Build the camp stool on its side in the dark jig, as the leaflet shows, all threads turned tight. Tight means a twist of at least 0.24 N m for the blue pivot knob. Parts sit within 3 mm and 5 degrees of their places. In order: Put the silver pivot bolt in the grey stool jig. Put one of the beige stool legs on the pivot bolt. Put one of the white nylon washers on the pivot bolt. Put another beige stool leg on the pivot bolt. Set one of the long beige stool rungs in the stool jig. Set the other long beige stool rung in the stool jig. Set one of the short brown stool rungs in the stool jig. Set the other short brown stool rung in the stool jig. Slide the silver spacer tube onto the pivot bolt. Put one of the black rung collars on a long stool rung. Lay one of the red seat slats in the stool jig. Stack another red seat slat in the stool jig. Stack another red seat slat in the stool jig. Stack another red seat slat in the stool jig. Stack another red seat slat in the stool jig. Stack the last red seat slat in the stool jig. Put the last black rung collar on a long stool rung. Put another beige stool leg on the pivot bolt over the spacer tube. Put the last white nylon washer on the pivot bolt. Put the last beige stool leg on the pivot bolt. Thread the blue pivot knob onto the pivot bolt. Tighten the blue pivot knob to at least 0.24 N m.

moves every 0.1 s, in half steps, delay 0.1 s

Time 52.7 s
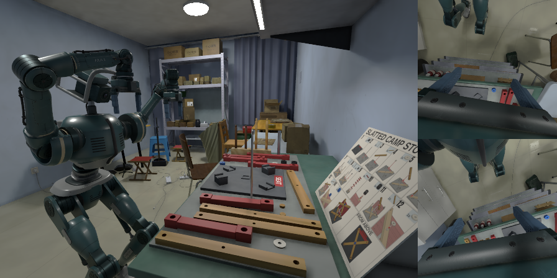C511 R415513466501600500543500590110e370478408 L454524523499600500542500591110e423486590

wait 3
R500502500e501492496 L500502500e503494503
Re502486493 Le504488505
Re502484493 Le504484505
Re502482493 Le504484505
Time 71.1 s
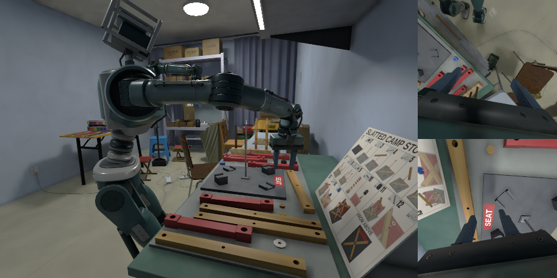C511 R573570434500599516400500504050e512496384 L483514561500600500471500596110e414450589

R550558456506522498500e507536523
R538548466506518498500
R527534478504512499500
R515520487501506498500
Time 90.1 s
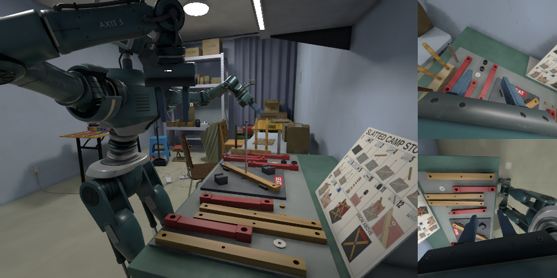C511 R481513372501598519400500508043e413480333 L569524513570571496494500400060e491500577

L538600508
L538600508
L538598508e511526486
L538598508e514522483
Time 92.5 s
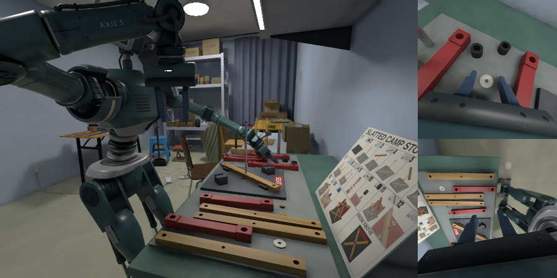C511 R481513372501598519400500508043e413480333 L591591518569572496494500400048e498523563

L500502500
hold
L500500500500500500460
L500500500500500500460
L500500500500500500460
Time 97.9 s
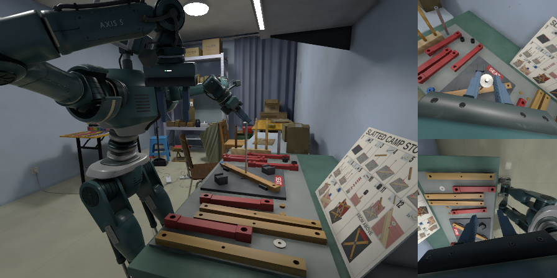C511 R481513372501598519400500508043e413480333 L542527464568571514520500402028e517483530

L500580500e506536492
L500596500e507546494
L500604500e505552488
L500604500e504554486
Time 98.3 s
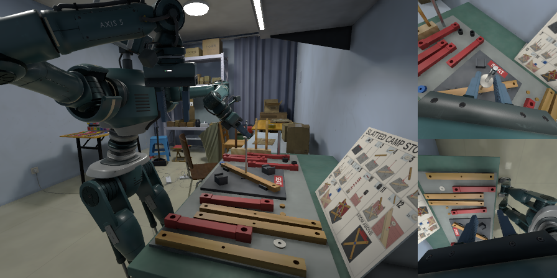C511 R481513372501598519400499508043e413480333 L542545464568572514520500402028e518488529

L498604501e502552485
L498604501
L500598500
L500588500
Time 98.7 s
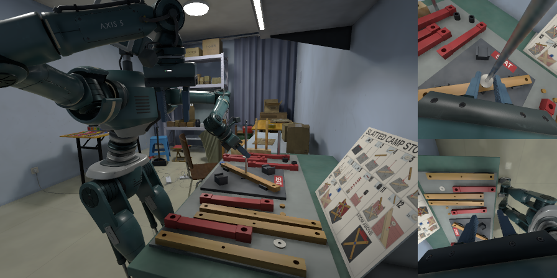C511 R481513372501598519400500508043e414481333 L541567464568572514520500402028e519500526

L500570500
L498552501
L500532500
L500520500
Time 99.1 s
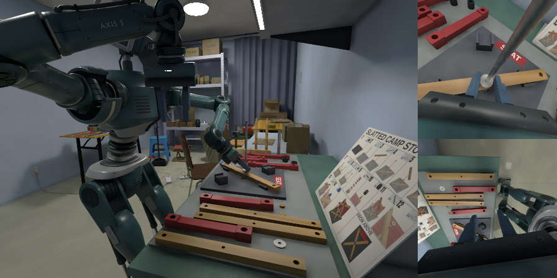C511 R481513372501598519400500508043e414481333 L541581464568572514520500402028e518509523

L499508498
L498502499500498500513
hold
hold
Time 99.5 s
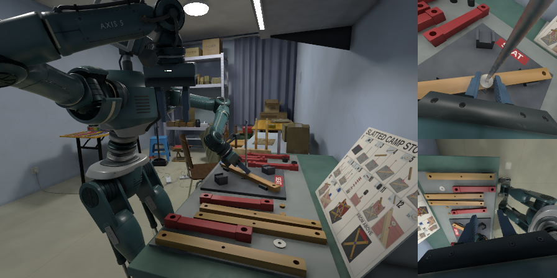C511 R481513372501598519400500508043e414481333 L541583464568571515521500402033e518510523

hold
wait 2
L500492500
L498482501
L491468498500502500500
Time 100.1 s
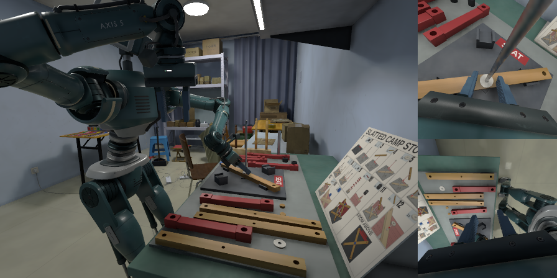C511 R481513372501598519400500508043e414481333 L541582464568572515521500402041e518510523

L482460495501504502500
L461470488499508502500
L444486481499512504500
L438498466499516504500
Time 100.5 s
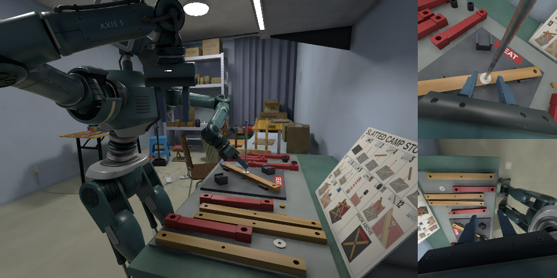C511 R481513372501598519400500508043e414481333 L536575463568572512518500402041e518507524

L441504448500518506500e500508456
L458510427500518506500e499508440
L478510411500520506500e497504432
L493510398500520506500
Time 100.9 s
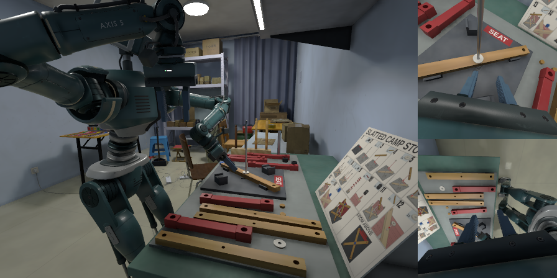C511 R481513372501598519400500508043e414481333 L525576453566575503505500400041e518509515

L500508392500520506500
L501510389500520506500
L502510391500522506500
L501510389500522506500
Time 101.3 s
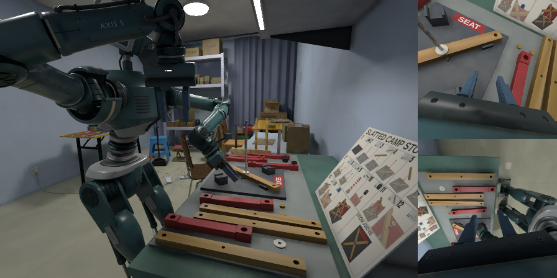C511 R481513372501598519400500508043e414481333 L524578430562578495491500400041e516510500

L502510391500520506500e474504431
L503510395500520506500e470504434
L502512401500520506500e467508437
L501514418500516506500e468512447
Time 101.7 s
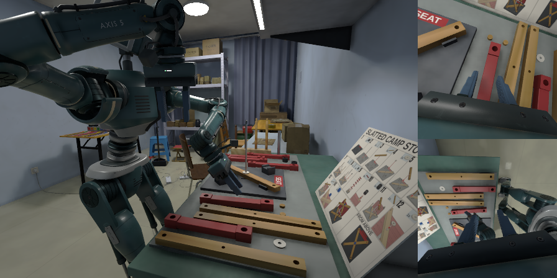C511 R481513372501598519400500508043e414481333 L524580407557581486476500403041e510512485

L500516435499512504500e471512456
L500514456501508502500e476510469
L501510475500506500500e486506481
L501504489
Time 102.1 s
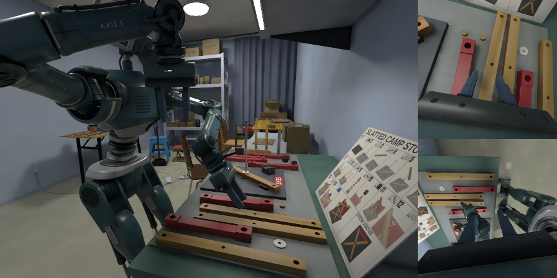C511 R481513372501598519400499508043e414481333 L524583393553583481467500406041e503514475

hold
hold
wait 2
L502508499
L502516499
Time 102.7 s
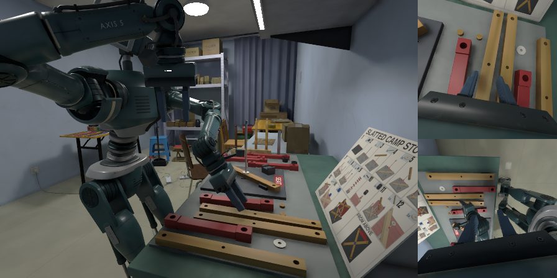C511 R481513372501598519400500508043e414481333 L524584392553583480466499406041e503514474

L500526500
L500532500
L500528500
L500518500
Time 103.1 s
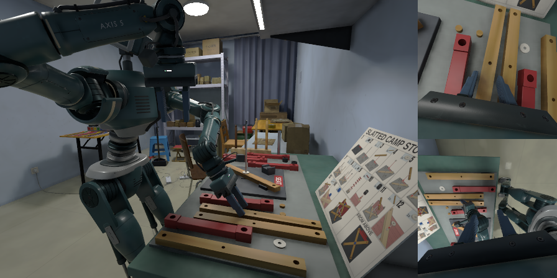C511 R481513372501598519400500508043e414481333 L524589392553583480466499406041e501517473

L500508500
hold
hold
L500500500500500500460
hold
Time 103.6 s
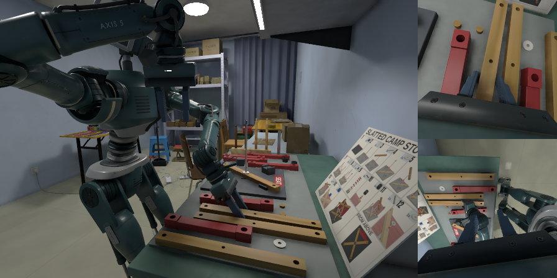C511 R481513372501598519400500508043e414481333 L524591392553583480466499406041e501519473

hold
hold
hold
hold
L501492502
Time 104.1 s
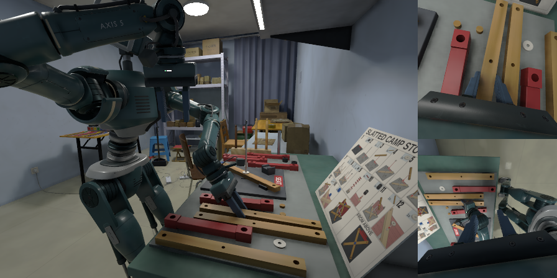C511 R481513372501598519400500508043e414481333 L524591392553583480466499406031e501519473

L502480508500498500500
L503462518500494500500
L503448530500490500500
L506432548500484500500
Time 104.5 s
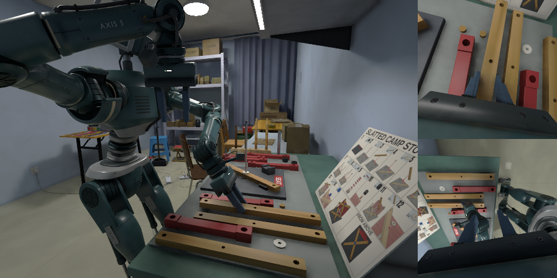C511 R481513372501598519400500508043e414481333 L525586394553583482469499405031e503516474

L508424564500480500500
L509418572500478500500
L510418576500476500500
L510416576502476499500
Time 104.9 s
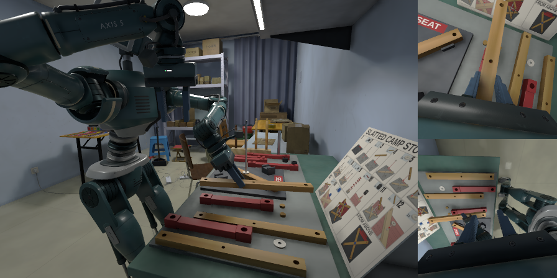C511 R481513372501598519400500508043e414481333 L526570408555583489483499402031e510508484

L510416578502476499500e524452553
Re500500500 L508416577500476500500e521450552
L508416579500476500500
L508420577502476499500
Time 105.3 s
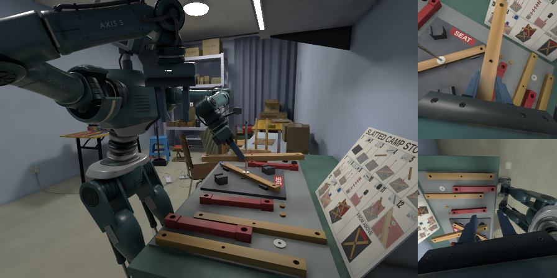C511 R481513372501598519400500508043e413481333 L528552424556583499500499400031e516498495

L510414576502474499500e508440550
L508416577500476500500e500414550
L508414579500476500500e491394555
L508418577502476501500e480390554
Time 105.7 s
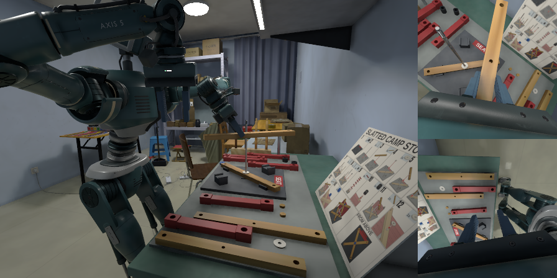C511 R481513372501598519400499508043e414481333 L530534440555583509517499401031e518485507

L507424573502476501500e477408550
L505442567500478500500e479436550
L505462561500480500500e479452544
L505482546502486499500e486470531
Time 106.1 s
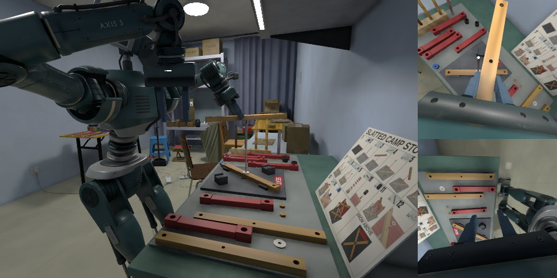C511 R481513372501598519400500508043e414481333 L532521455553583518533499406031e514467518

L502492529502490499500e494486521
L501498512
L501500504
hold
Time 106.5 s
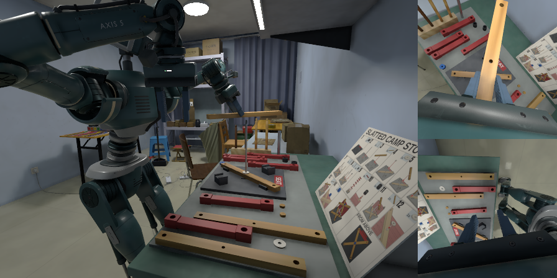C511 R481513372501598519400500508043e414481333 L533519460551583522539500408031e512463523

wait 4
L500508500
L500514500
L500518500
L499516498
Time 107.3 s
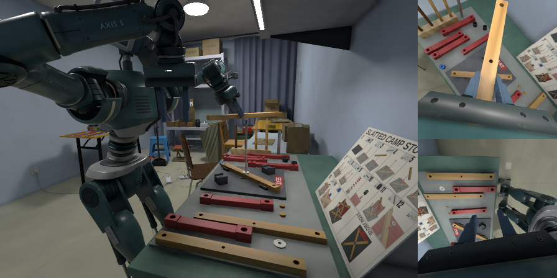C511 R481513372501598519400500508043e414481333 L533521461551583522539500408031e512464523

L499514498
L500510500
L500506500
hold
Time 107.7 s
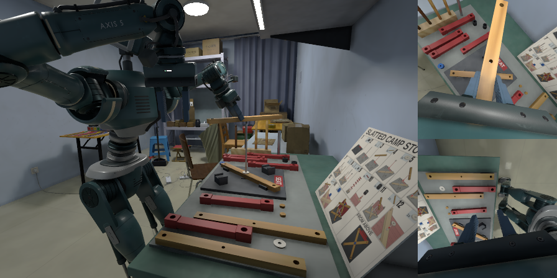C511 R481513372501598519400500508043e414481333 L532524460552583522538500408031e513465522

hold
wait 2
L500508500
L500520500
L500540500
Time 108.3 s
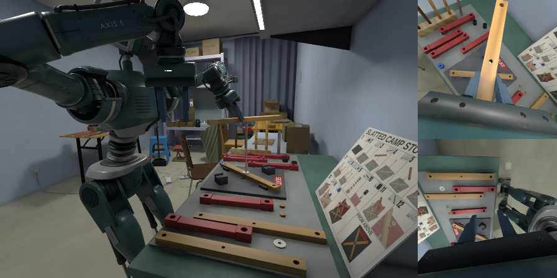C511 R481513372501598519400500508043e414481333 L532525460551583522539500408031e513465522

L500558500
L500578500
L500592500
L500600500e514548483
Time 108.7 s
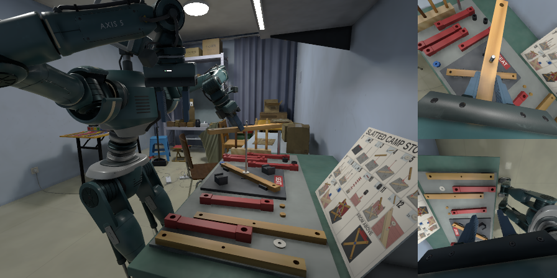C511 R481513372501598519400500508043e414481333 L532536460552583522539501408031e515471520

L498602501e513552482
L498602501e511554480
L498602501e509556481
L500596500e506554477
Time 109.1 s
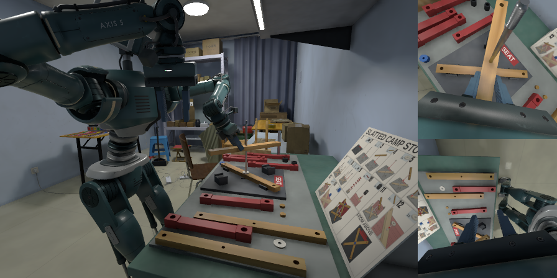C511 R481513372501598519400500508043e414481333 L532558461551583522539501408031e518483516

L500586500e504550484
L500566500e502540487
Re500500500 L498550501e501530489
L499530498498500499500
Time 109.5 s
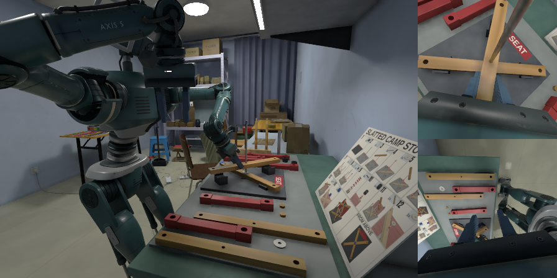C511 R481513372501598519400499508043e414481333 L532577461551583522538501408031e519493512

L498522501
hold
L500502500500500500512
hold
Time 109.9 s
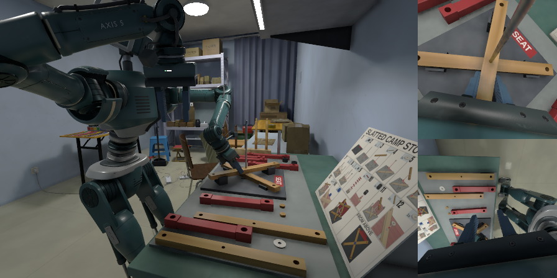C511 R481513372501598519400500508043e414481333 L531581461552583521539500408031e519496511

hold
hold
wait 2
Re498492499 L498490499500502500500
L493480496500504500500
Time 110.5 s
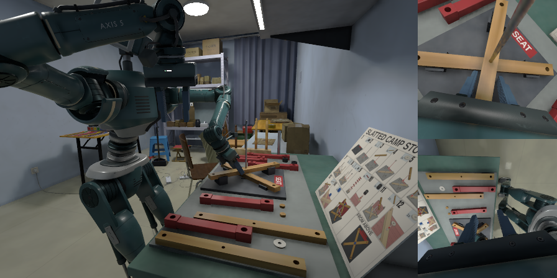C511 R481513372501598519400500508043e414481333 L531581461552583521539500408043e519496511

L483468490499510502500
L471462486498518507500
L459460481498526509500
L453470480498532509500
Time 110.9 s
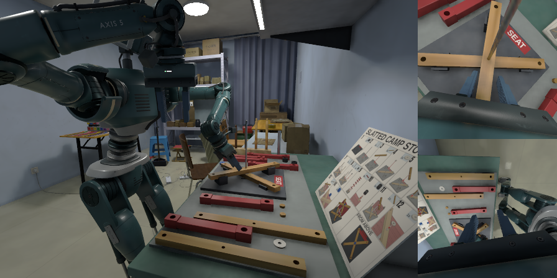C511 R481513372501598519400499508043e413480333 L528575459551584517532500405043e519492512

L459476487497536511500
L472480498497536511500
L491482513499536511500e497470553
L508480527501538512500
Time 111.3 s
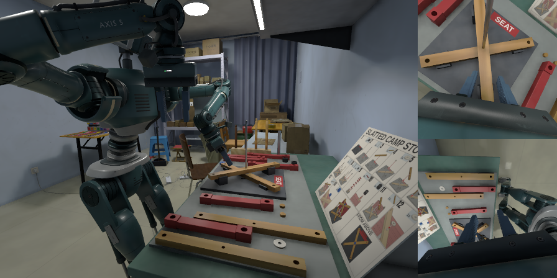C511 R481513372501598519400500508043e413480333 L520569456547588503507499400043e519487517

L522480539501538512500
L530480547501538512500
L534480553503538512500
L537480554503536512500e468478584
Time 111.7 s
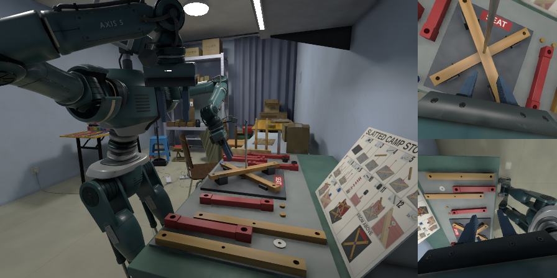C511 R481513372501598519400500508043e413480333 L523565464539592491479499402043e516481535

L537480554505538511500e466480577
L537480554505538511500
L535480554505538509500e466510568
L537480556507538508500e468516561
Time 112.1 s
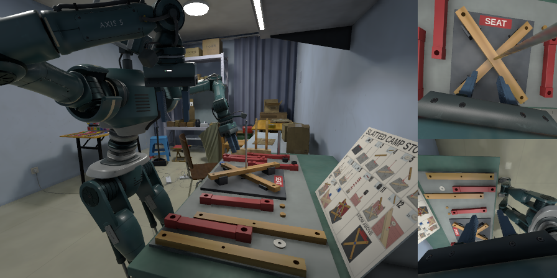C511 R481513372501598519400500508043e413480333 L531561475528595484454499411043e509477552

L536480558509538510500
L537478556509540510500
L535480556509540508500
L537480556508538506491
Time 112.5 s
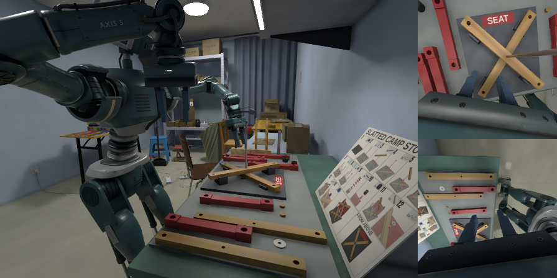C511 R481513372501598519400500508043e413480333 L539556487517597483432499427043e503480563

L538478558510538505500
L538478558510538505500
L538480558510540505500
L538480558512538505500
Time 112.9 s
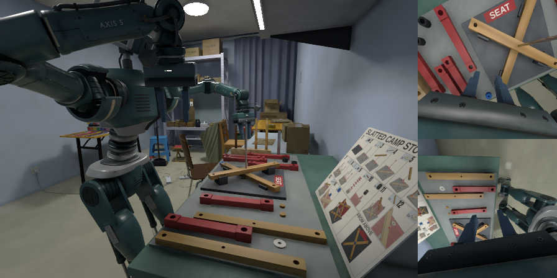C511 R481513372501598519400500508043e413480333 L547552499508599486414499448034e500480567

L538480560512538505500e504490493
L538478558511538503500
L538478558513538502500
L540478559513538500500
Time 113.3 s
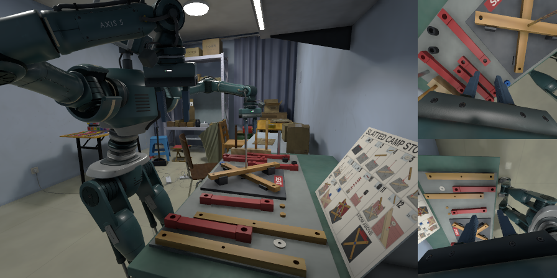C511 R481513372501598519400500508043e413480333 L555548512501600492403499474034e500479567

L540480559513538500500
L540480559513538500500
L543478560512538499500
L542478559512538499500
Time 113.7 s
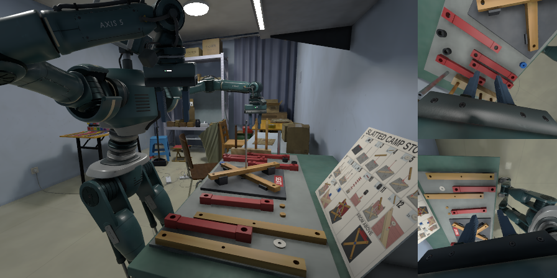C511 R481513372501598519400500508043e413480333 L564543525499600501400499501034e501479565

L540478559512538497500
L542480559512538497500
L543478560512538497500e505490488
L544478558511538495500
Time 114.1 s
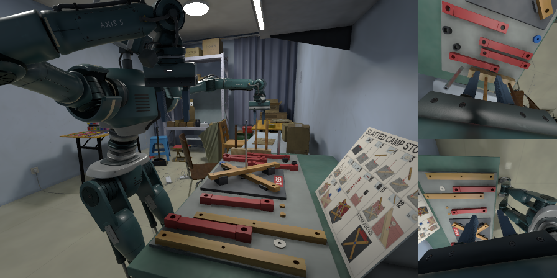C511 R481513372501598519400500508043e413480333 L573539537502600509404499529034e503478563

L544478558510538493500
L542478559510538493500
L543478556510536493500
L542480552510534493500
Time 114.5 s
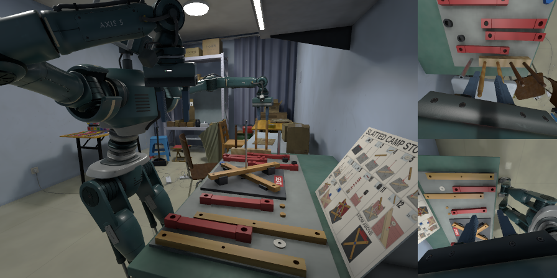C511 R481513372501598519400500508043e413480333 L582534550509598515416500554034e504477561

L536486546508530493500
L528492538507526494500
L520496525505518496500
L513498515503510497500
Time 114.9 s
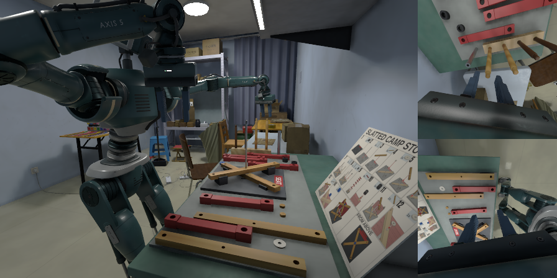C511 R481513372501598519400500508043e413480333 L589531560517597518430499571034e505478559

hold
L501500502
hold
hold
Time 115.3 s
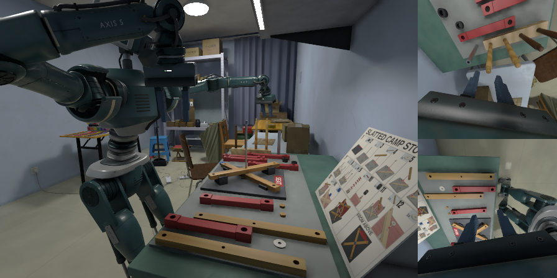C511 R481513372501598519400500508043e413480333 L591530562519596518433499574034e506478558

hold
L501506502
L501514502
L501528502
L501538502
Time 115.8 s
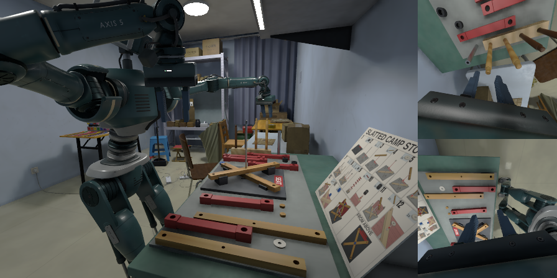C511 R481513372501598519400500508043e413480333 L591532562519596518433499574034e506479559

L501550502
L500554500
L500550500
L500538500
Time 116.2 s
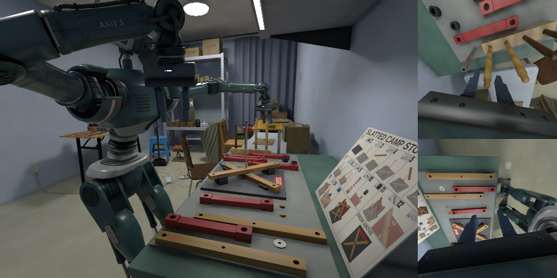C511 R481513372501598519400500508043e413480333 L591543562519596518433499574034e506483559

L500526500
L500516500
hold
hold
